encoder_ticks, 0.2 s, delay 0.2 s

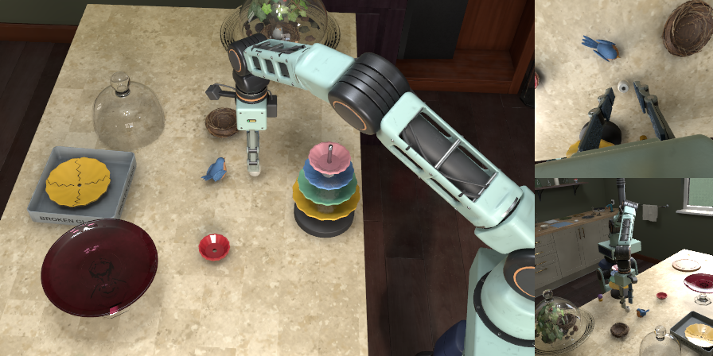R joints 16 57 -27 68 26 61 -59, 570 -317 63, 0 0 -100, 24 -97 0, 44. Torso joints 441. Base. Camera 304 623 1143, 16 -62 -77, -97 -24 0
2227,2696,1738,2823,2345,2740,1380,44,441,0,0,2048

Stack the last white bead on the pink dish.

2233,2721,1749,2826,2350,2711,1377,44,441,0,0,2048
